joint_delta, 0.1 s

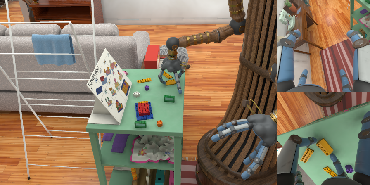R joints 8 -23 7 111 -6 -88 -7, 330 -378 786, -2 -13 -99, 99 -13 0, 72, tips 0 -46 179, 146 0 158, 0 46 179, -146 0 157. L joints 20 3 28 109 43 -90 36, 589 491 1042, 71 -27 -65, -29 -95 8, 195, tips 0 110 179, 110 0 179, 0 -110 179, -110 0 179. Torso joints 566. Base. Camera 1195 1073 1869, -33 -75 -57, -90 44 -7

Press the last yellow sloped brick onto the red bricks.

R500500500496500505501501t500500500i500500500m500500500r500500500 B500500500
